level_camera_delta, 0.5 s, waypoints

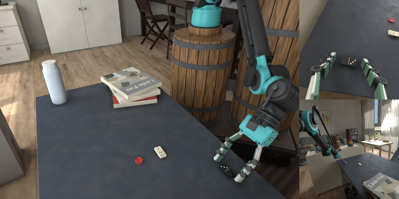R 224 504 426, -56 79 -27, -44 0 90, 74. Camera 545, -1 53 85, 100 3 0

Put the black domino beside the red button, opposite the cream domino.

R501500500500500500448
